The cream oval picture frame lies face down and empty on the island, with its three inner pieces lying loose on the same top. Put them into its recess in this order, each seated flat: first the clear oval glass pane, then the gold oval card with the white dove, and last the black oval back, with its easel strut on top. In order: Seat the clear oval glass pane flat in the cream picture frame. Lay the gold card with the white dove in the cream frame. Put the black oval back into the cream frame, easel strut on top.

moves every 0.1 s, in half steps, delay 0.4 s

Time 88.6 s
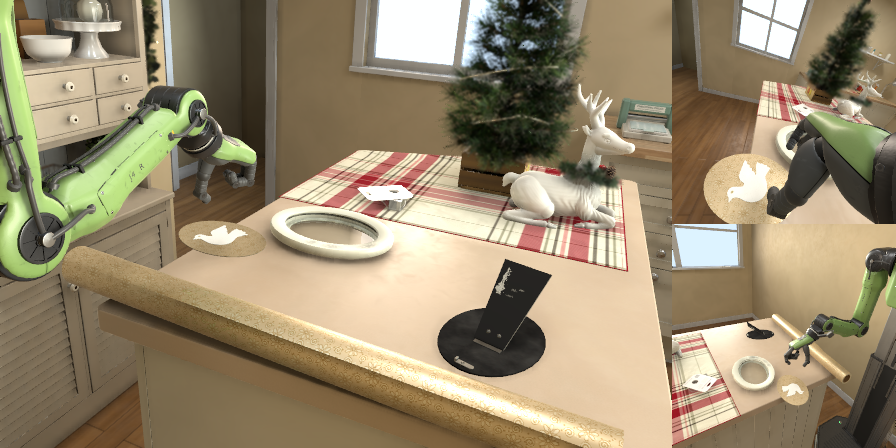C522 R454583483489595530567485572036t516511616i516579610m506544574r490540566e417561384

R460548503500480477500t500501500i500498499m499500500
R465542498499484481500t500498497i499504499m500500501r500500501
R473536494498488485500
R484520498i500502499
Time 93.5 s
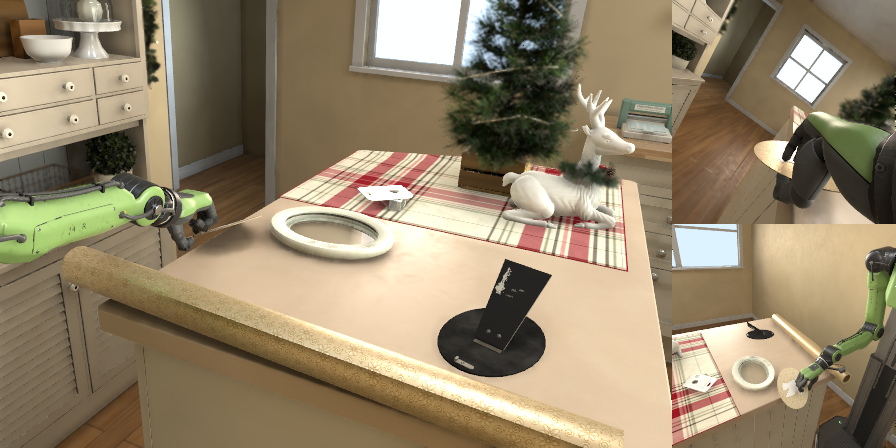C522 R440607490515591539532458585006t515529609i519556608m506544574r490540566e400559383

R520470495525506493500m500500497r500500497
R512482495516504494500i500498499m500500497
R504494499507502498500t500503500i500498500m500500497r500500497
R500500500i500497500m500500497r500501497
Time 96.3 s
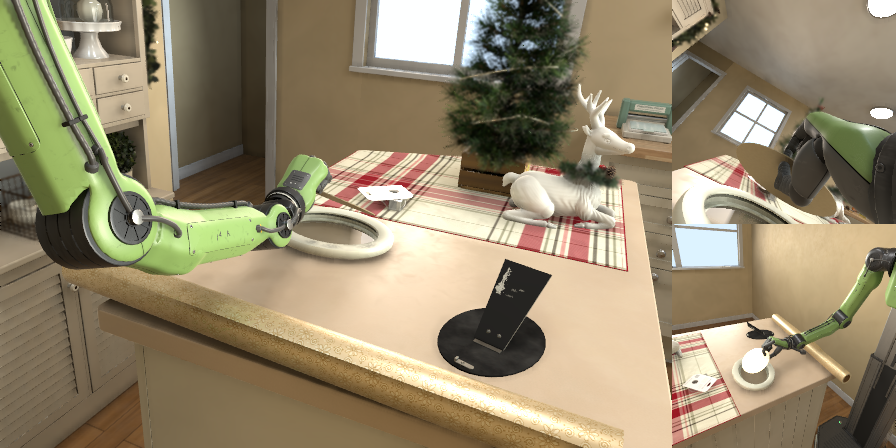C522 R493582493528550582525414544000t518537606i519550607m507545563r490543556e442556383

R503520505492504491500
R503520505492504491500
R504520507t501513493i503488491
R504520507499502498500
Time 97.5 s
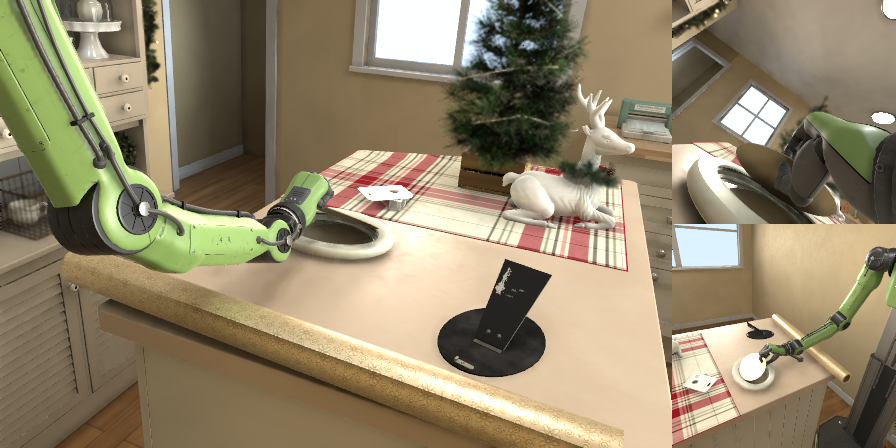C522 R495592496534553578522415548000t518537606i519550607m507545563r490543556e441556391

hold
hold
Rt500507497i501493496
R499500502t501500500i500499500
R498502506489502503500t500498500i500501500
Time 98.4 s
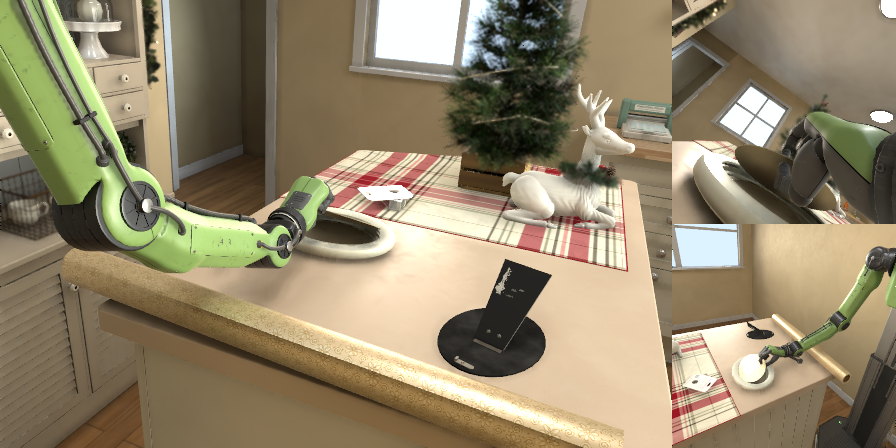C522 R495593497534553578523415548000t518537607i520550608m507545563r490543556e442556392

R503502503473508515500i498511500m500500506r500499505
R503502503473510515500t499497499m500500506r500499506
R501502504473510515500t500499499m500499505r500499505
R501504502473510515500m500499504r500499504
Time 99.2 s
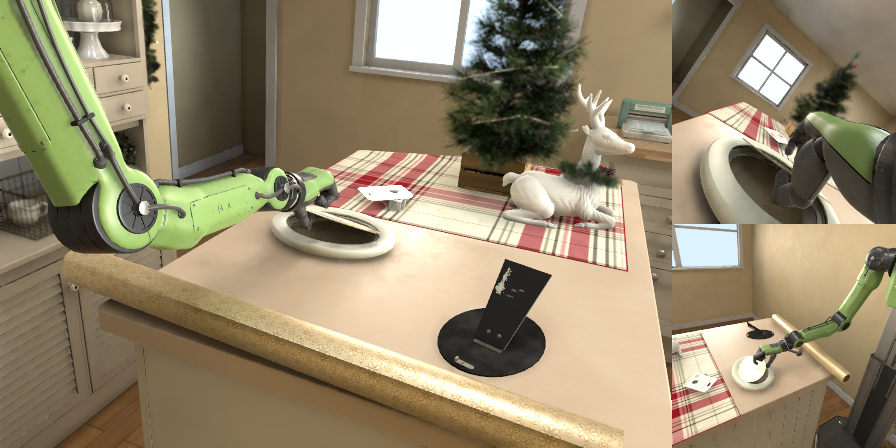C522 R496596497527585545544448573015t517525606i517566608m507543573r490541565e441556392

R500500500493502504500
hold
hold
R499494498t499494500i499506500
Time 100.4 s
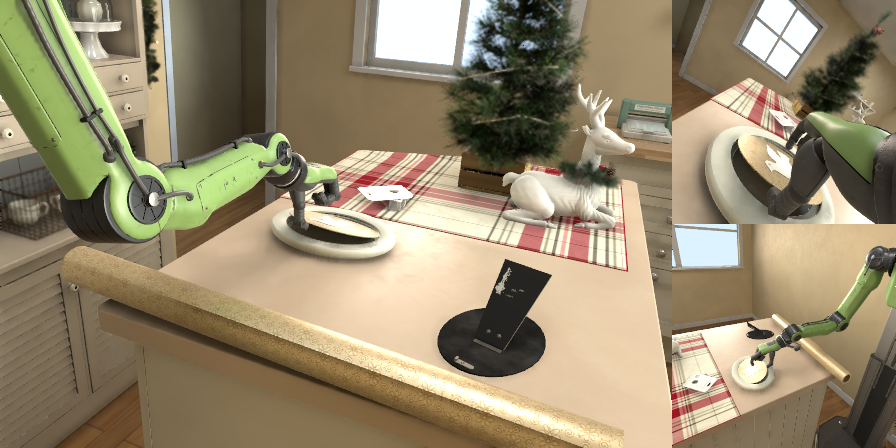C522 R495595495520594528554466577043t515506621i515585619m507543574r490540566e442555396

R477504473500498500500
R475504470500498500500
R475502470500498500500
R475500470500498500500
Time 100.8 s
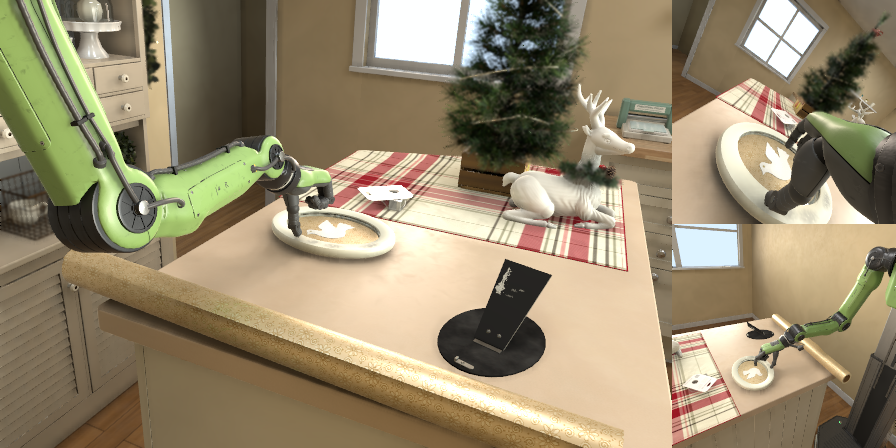C522 R492596491519594528554466577045t515506622i515588621m507543574r490540566e441556392

R473498470500498500500
R471492465500496500500
R469484462
R480486476
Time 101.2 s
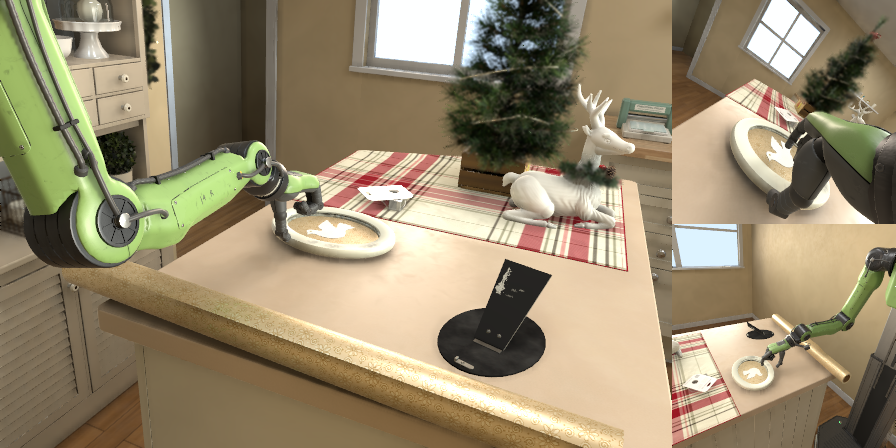C522 R487596485519594529552466578044t515506621i515587622m507543574r490540566e438557385

R492494491
hold
R499502502
hold
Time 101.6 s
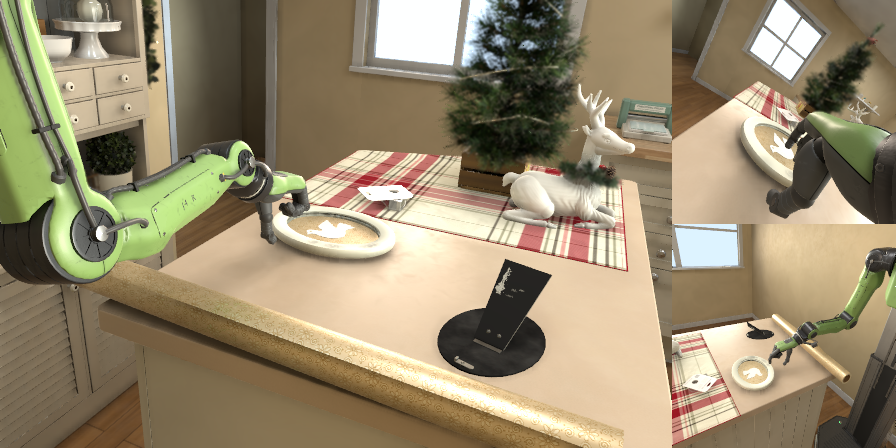C522 R481594478518594529551466579044t515506621i515587622m507543574r490540566e435558376

hold
R508500515
R519500535498504501500
R532498555497506503500
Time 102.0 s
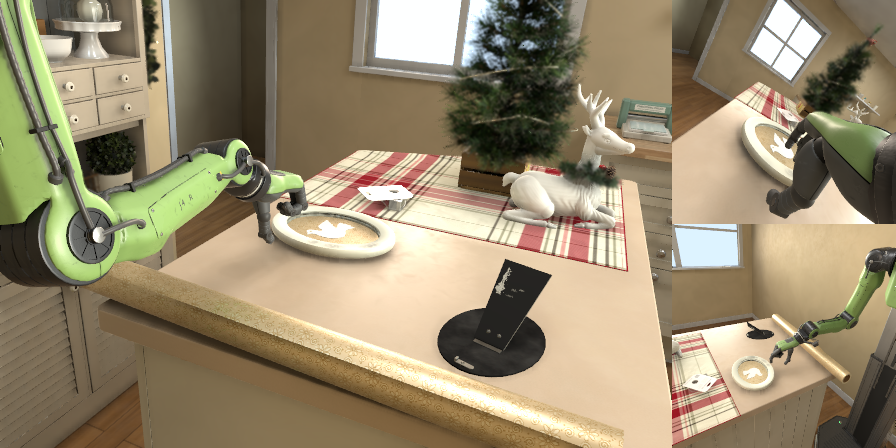C522 R481594478518594529551466579044t515506621i515587622m507543574r490540566e435557375

R540498565495506503500
R544496573493506504500
R544496573492506506500
R538494565493504504500
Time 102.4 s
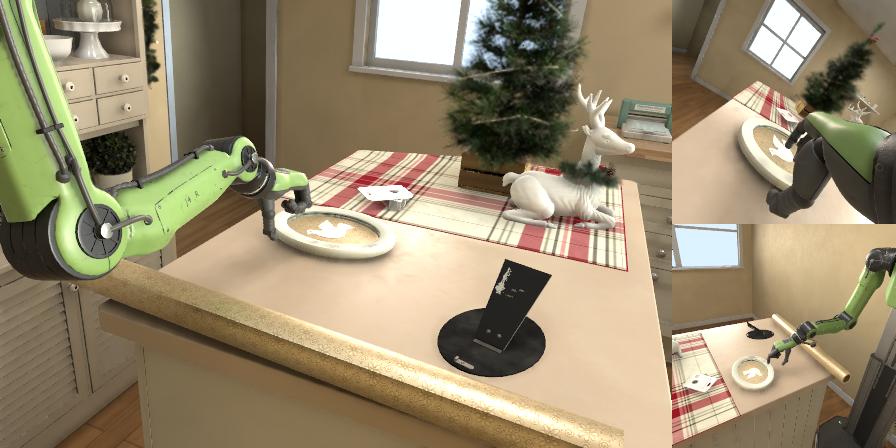C522 R483594482518594528552467579044t515506621i515587622m506543574r490540566e436558379

R531496552493504504500
R520504533492504506500
R511516513492504506500
R504526501490504507500
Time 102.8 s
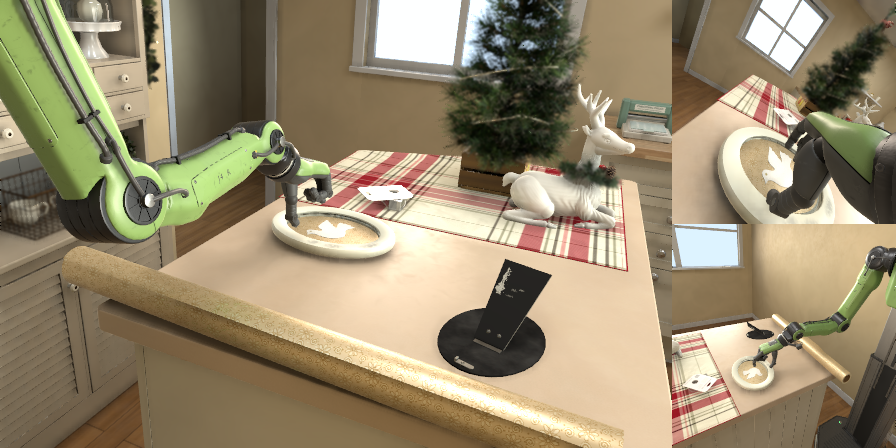C522 R492594497516596522557473578044t515506621i515587622m507543574r490540566e441556397

R504528501490504507500
R502528501490504507500
R500526500492502506500
R491520493495500505500
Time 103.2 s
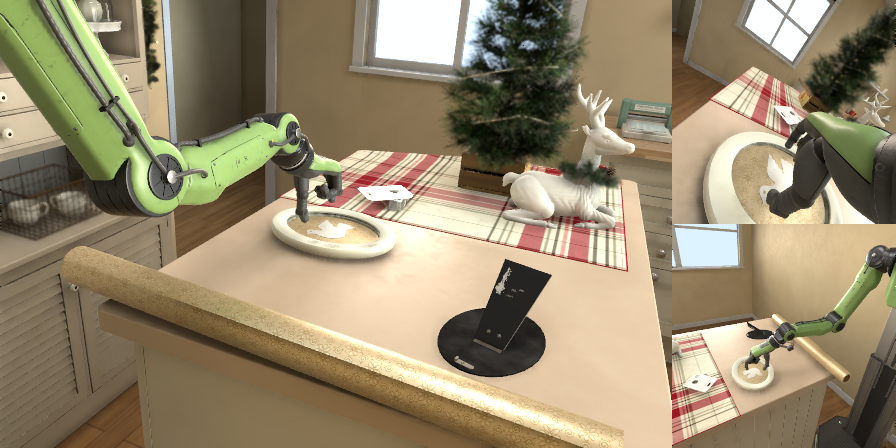C522 R495597502511598515560481578044t515506621i515587622m507543574r490540566e444552409

R483514487
R475506485498498501500
R473504486498496501500t499499500
R472502488500496500500t499498500
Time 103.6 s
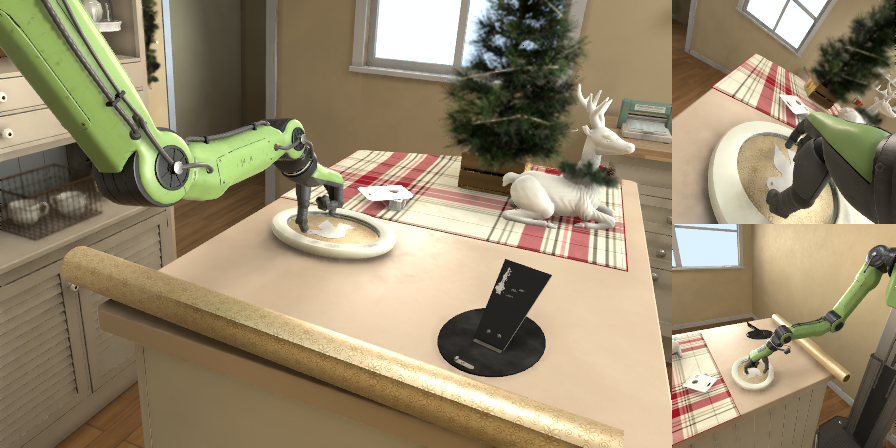C522 R495602502507599509562488578044t515506621i515587622m506543574r490540566e445551412

R472502490500496500500
R472502490500494500500t500497500
R472502490t501497500
R472502488500496500500t502497500
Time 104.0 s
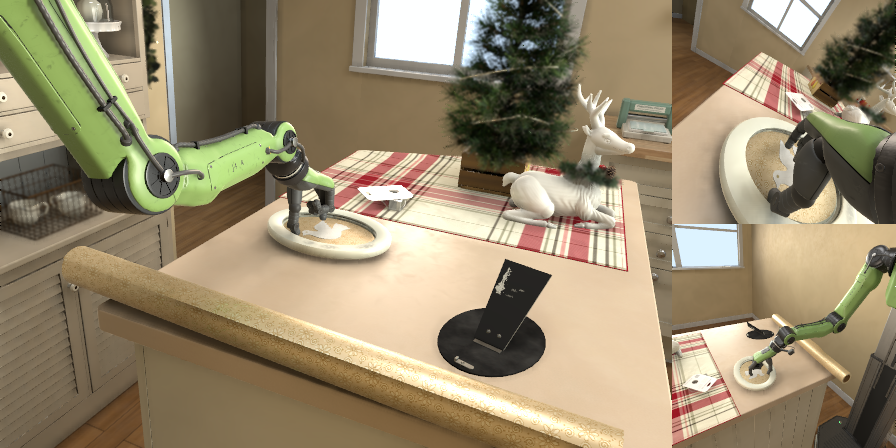C522 R491603499506599508560490579043t513508621i515587622m507543574r490540566e442552410

R474502490500496500500
R481502495500496500500t503497500
Rt503497500
R501494502
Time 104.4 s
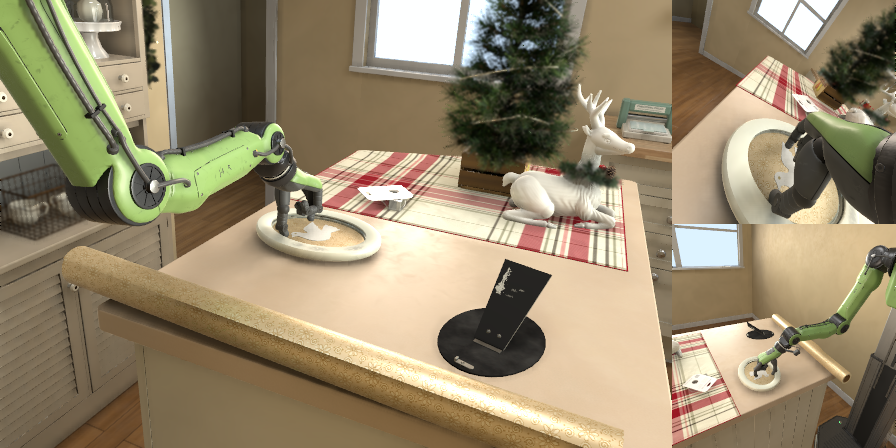C522 R485603497506599508558490581043t512507620i515587622m506543574r490540566e439554407

R507484504502502501500t504498500
R507462504
R506448502500502500500t500501500
R504460501500502500500
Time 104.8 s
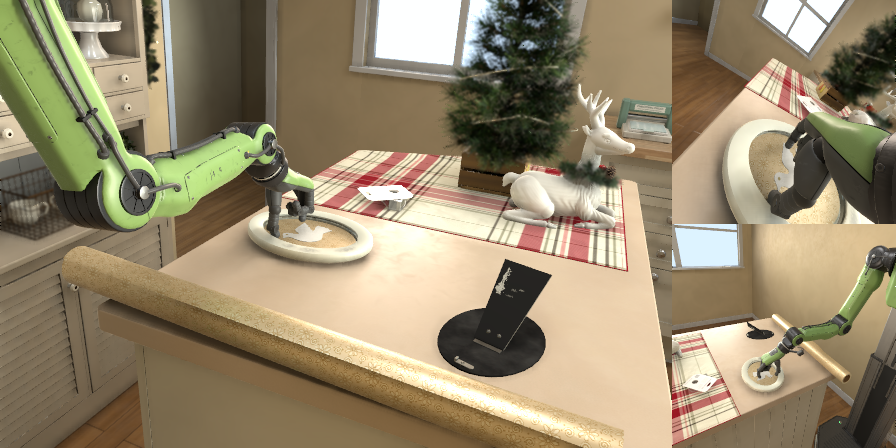C522 R482603496506600508556490582044t513506620i515587622m506543574r490540566e437556405

R502484501
hold
hold
hold
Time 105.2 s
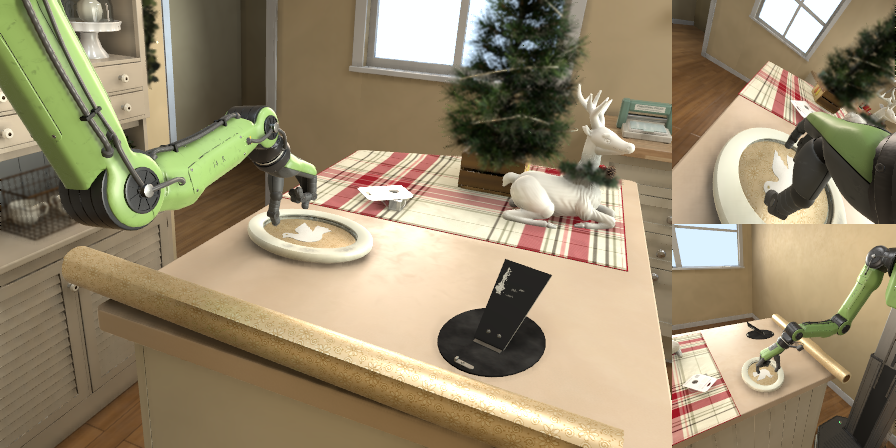C522 R483595497506599508557490581046t516505620i515587622m506543574r490540566e438555405

hold
Ri500501500
Rt500496502i502506502m499501511
Rt500491504i505512504m498514535
Rt502487503i506515503m499537547
Rt501488501i506508501m501558537
Rt500491499i504505499m502544516
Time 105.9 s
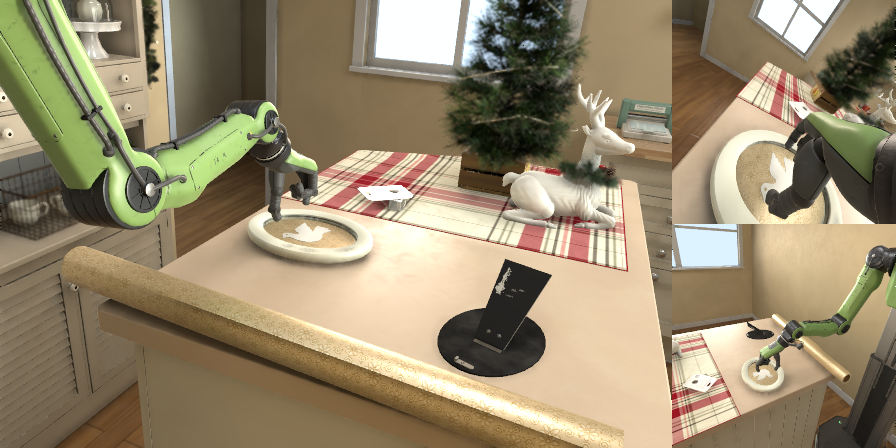C522 R483594497506599509558490581045t515506620i515588622m507543574r490540566e438555405

Rt498495499m501527502
Rm500512499
Rm500507500
R509498498496500499500t500508501i500488501m500488500
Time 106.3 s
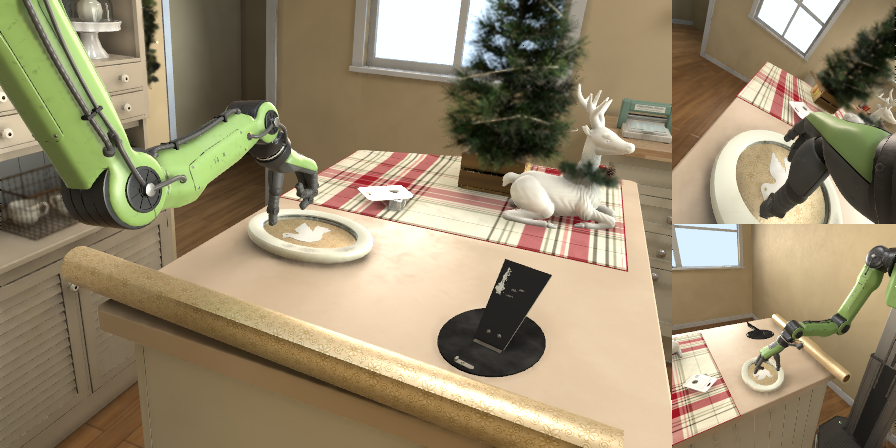C522 R483594497506599509558490581083t517492624i521603625m505577623r490540566e438555405

R526494495486500498500t500512501i500484501m500488500
R545486490478500498500t500513501i500486501m500488500
R559480484471500498500t500513500i500488500m500488500
R569476476467502499500t500513500i500488500m500488500
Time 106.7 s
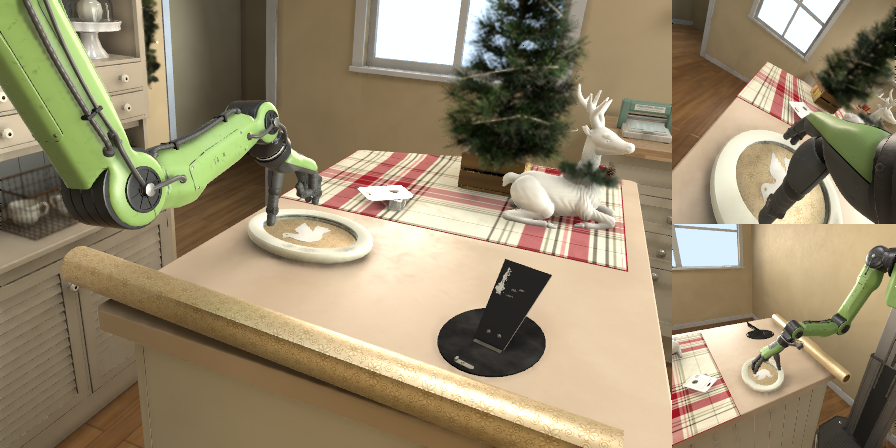C522 R483594497506599509558490581096t515488623i523605624m506606625r490540566e438555405

R575468470463502500500t500513500i500489500m500488500
R577460464462504502500t500511500i500495500m500495500
R578454460464504502500t500504500i500497500m500495500
R577452456465504505500t500503500
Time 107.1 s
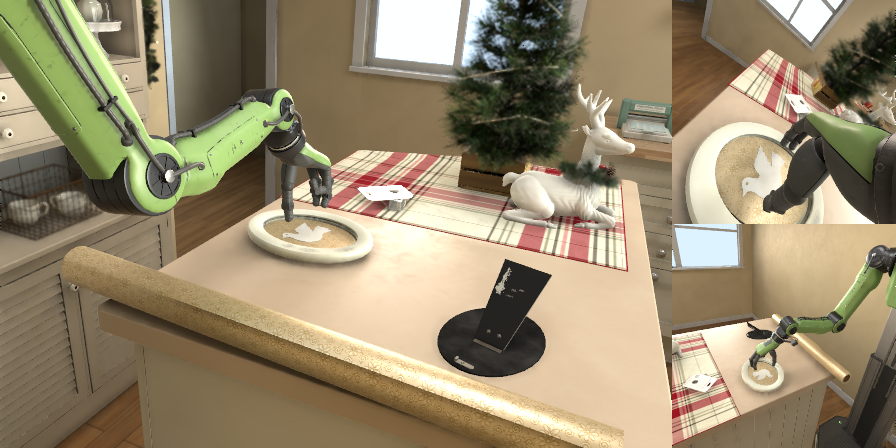C522 R491592495507600495558500582072t515502624i523588626m506590625r490540566e444552410

R576448451467506505500t500501500i500498500m500498500
R576446447471506506500t500510499i500494499m500495499r500500499
R574444446473508507500t500503500i500498500m500498500r500500501
R574444446477508508500t500499500i500501500m501500500
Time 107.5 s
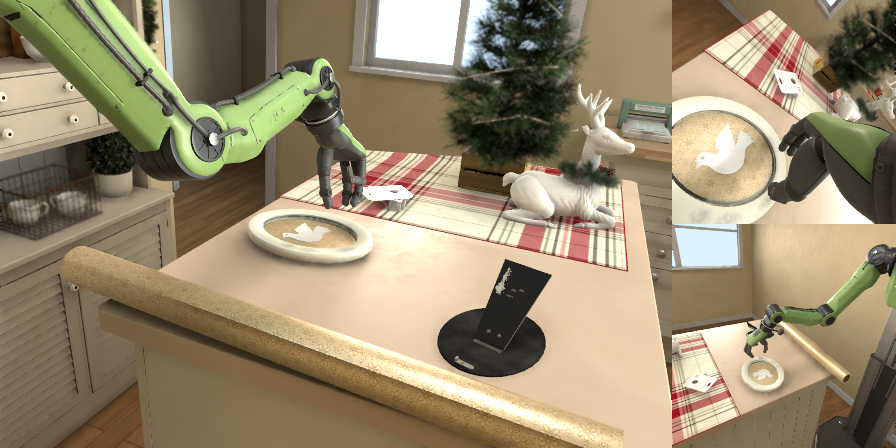C522 R507584487506595469559522578048t515516624i523578625m506579625r490540566e456542418

R574442446481506507500m500502500r500500501
R572444444483506508500m500501500
R572444444488506507500t500499500
R572444446493506504500
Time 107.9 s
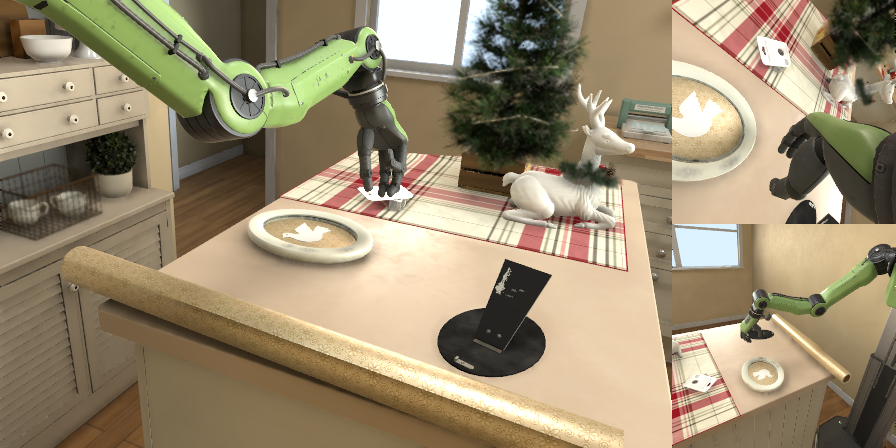C522 R522573476500586449561541568038t515521624i523573625m506574625r490540565e468530424

R572442446498506501500
R572442446500506500500
R574442446504504499500
R572444446507502498500
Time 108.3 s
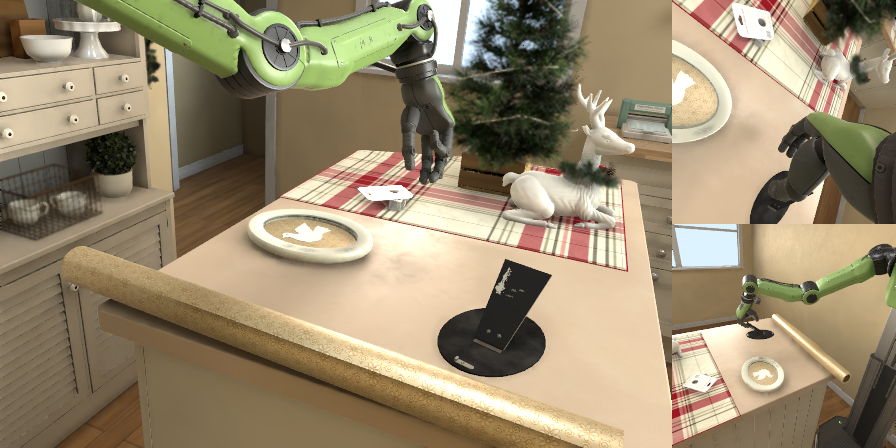C522 R539560463491579439561553559044t515517624i523576625m506576625r490540566e480513426

R570444445509502496500
R565448448510502495500
R555454453510502493500
R545464461510502495500
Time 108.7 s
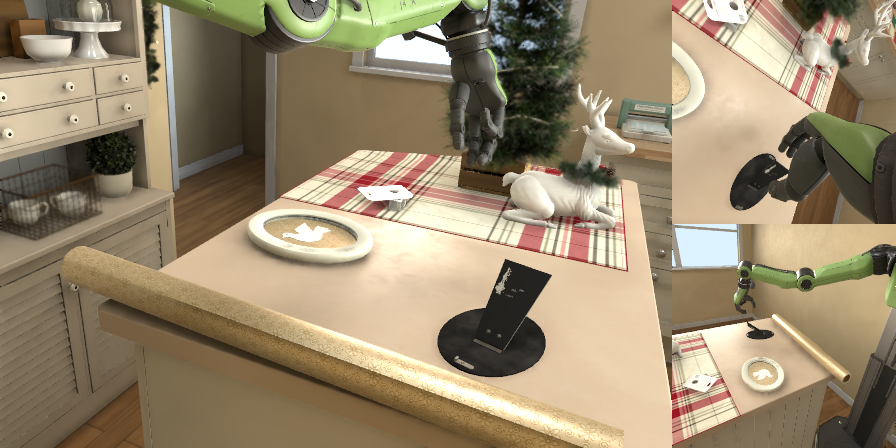C522 R552549453489579440563553557044t515517624i523576625m506576625r490540566e486502424

R534472468510502495500
R523480477
hold
hold
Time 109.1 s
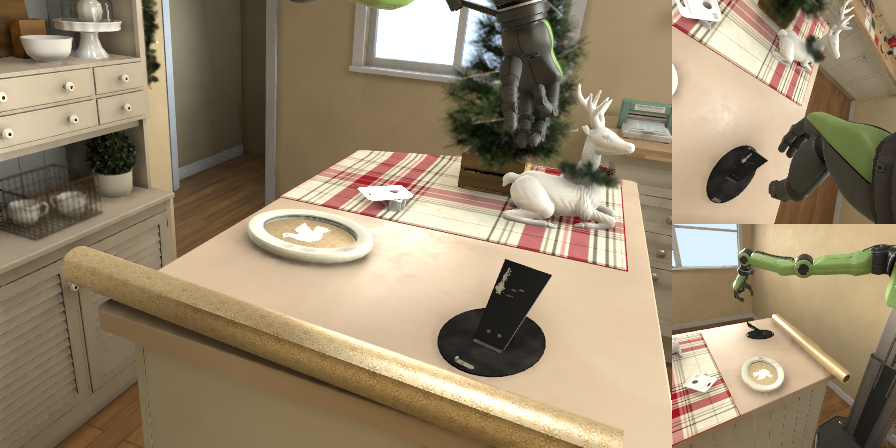C522 R567538441491584446566546560044t515517624i523576625m506576625r490540566e493486418

hold
R499500502
hold
R500502500
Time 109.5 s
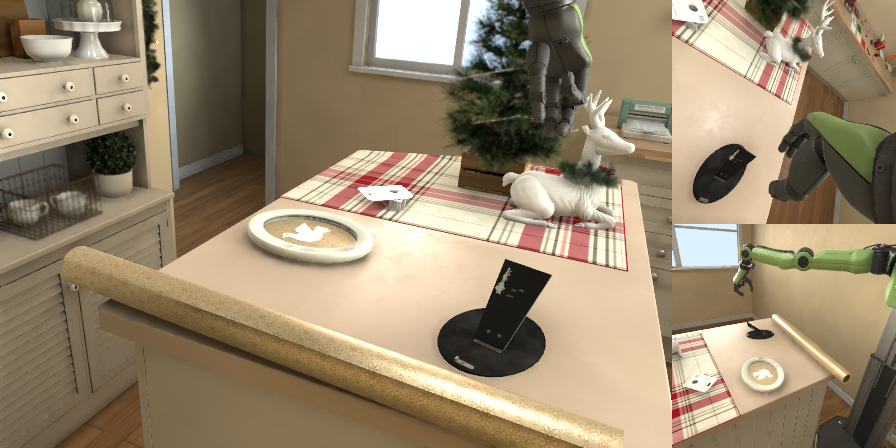C522 R571534437492586450567542561044t515517624i523576625m506576625r490540566e494483416

R500510500500500500500e500510500
R500522500e500522500
R499534502e500536500
R499544502e500542500
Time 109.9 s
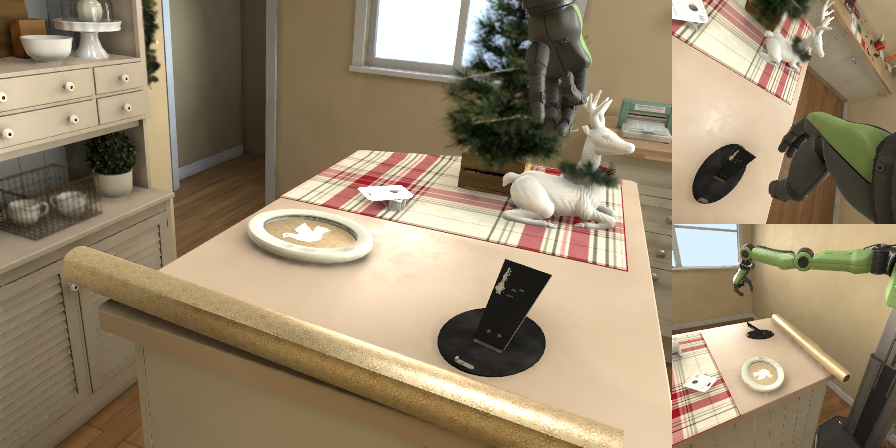C522 R571535437492586449567542561044t515517624i523576625m506576625r490540566e494483416

R500552500e500544500
R500552500e500544500
R500548500e500544500
R500544500e500544500
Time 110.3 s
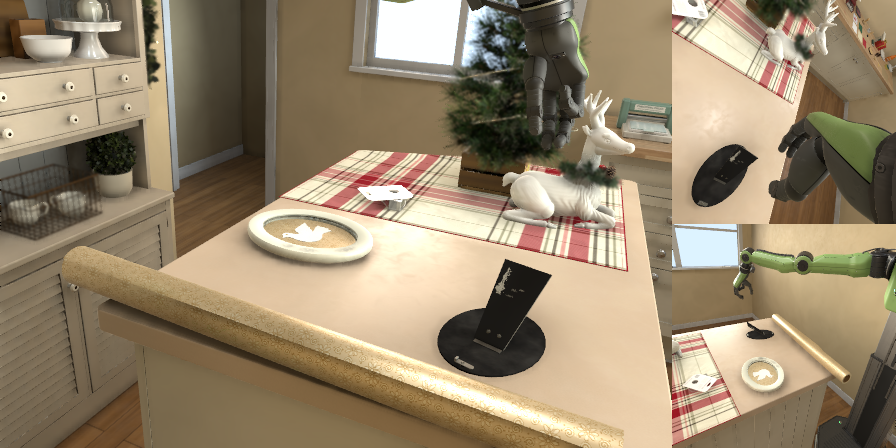C522 R571540437492586449567542561044t515517624i523576625m506576625r490540566e494487416

R500542500e500544500
R500542500e500544500
R500544500e500544500
R500540500e500542500
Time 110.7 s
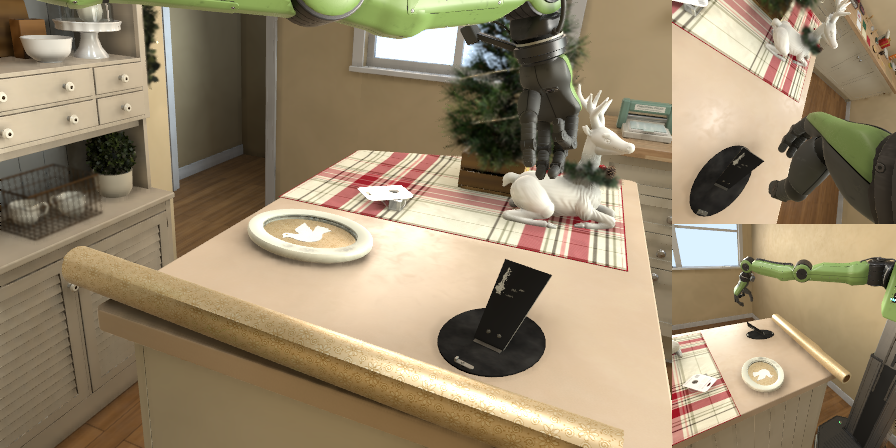C522 R571551437492586449567542561044t515517624i523576625m506576625r490540566e494496416

R498540499e500542500
R498540501e500542500
R499542502e500542500
R500540500e500542500
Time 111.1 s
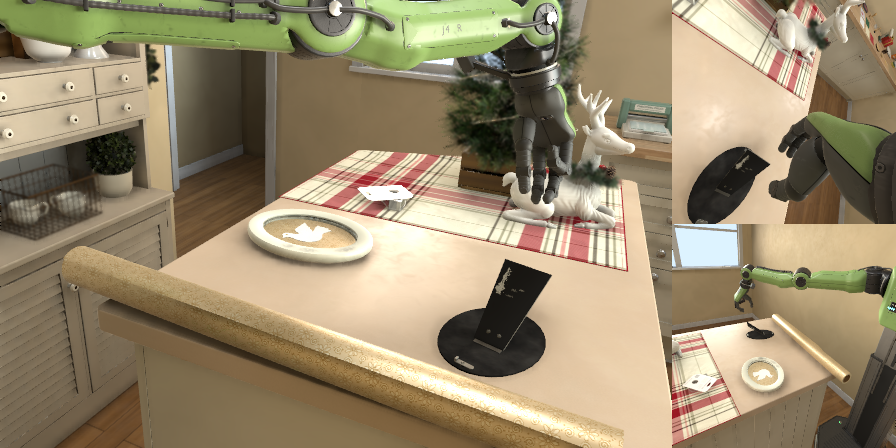C522 R571560437492586449567542561044t515517624i523576625m506576625r490540566e494505416

R500542500e500542500
R500540500e500542500
R500542500e500542500
R500540500e500542500
